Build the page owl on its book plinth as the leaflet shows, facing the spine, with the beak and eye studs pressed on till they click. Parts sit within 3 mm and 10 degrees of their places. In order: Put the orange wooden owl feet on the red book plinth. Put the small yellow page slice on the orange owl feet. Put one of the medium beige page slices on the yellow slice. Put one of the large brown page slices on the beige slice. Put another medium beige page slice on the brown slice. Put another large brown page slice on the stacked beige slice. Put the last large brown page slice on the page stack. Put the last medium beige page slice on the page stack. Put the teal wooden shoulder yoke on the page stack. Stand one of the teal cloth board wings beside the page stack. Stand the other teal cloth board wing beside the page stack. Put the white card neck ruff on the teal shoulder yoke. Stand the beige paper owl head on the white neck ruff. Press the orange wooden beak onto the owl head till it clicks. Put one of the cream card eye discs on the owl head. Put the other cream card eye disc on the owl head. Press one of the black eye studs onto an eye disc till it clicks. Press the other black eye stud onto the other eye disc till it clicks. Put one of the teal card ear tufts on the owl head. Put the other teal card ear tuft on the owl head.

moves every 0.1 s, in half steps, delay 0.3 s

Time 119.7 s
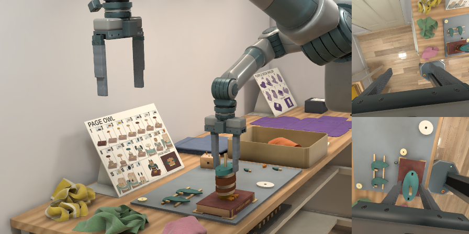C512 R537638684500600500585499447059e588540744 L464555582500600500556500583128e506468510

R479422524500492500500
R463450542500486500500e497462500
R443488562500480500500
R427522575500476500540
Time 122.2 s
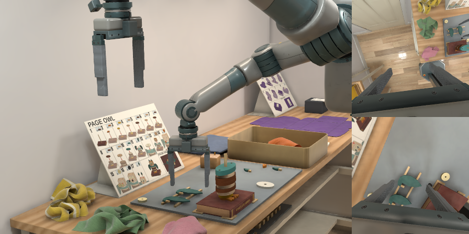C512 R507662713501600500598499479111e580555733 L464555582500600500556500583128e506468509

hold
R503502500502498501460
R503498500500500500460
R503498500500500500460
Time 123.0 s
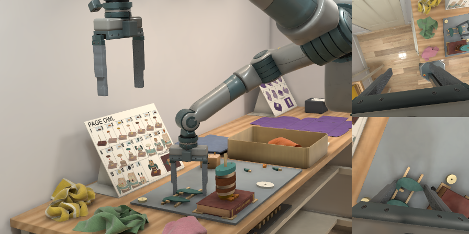C512 R507670714501600500598499479094e579559729 L464555582500600500556500583128e506468509

R503450500502500501500
R506434502502500504500
R514432501507500513500
R527438498515500524500
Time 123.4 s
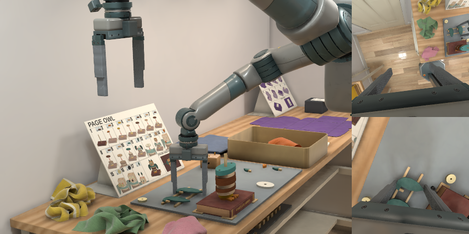C512 R507668713500600500598500479094e580558730 L464555582500600500556500583128e506468509

R540446493525500537500e552446560
R550448490530500546500e553448556
R554448488531498551500
R557450485532498554500
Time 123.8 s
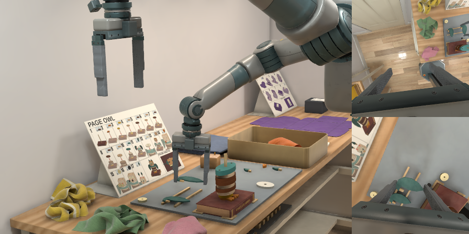C512 R509658714494600505597507479094e584550738 L464555582500600500556500583128e506468509

R557452485532500557500
R557458485535500560500
R558466487538500562500
R562472485540500566500e548606486
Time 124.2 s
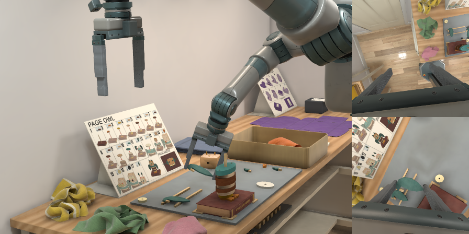C512 R517649712465591523591538484094e595545747 L464555582500600500556500583128e506468509

R568476484542500567500e543616473
R573476480542502570500e539620462
R577476478544502571500e552632452
R577476478543500568500e574636446
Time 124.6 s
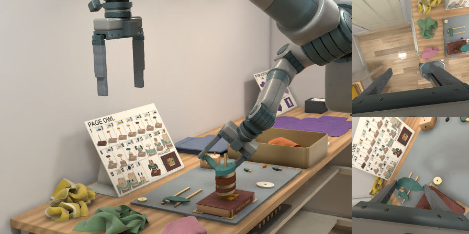C512 R527643710437567539571570496094e605558749 L464555582500600500556500583128e506468509

R568482477538500559500e577622448
R553486477529500545500e568596454
R526492472519502527500e548570461
R503496472e531548469
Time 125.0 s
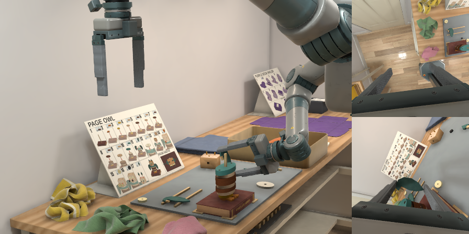C512 R539639706418525551537591516094e615579742 L464555582500600500556500583128e506468510

R493498477e521532479
R492500484e517520488
hold
hold
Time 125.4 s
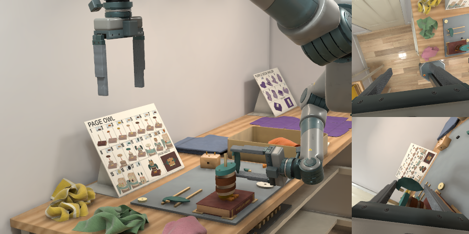C512 R545637702415501553518594528094e624593735 L464555582500600500556500583128e506468510

hold
hold
hold
hold
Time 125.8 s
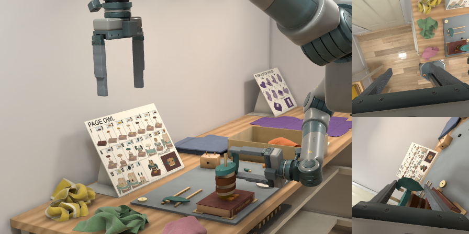C512 R544637699415500553518594528094e627596733 L464555582500600500556500583128e506468510

R503498500
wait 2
R502500501
R502506501499500502500e511506496
R502510501e518512493
R502512501e523516493
R503512500e522514491
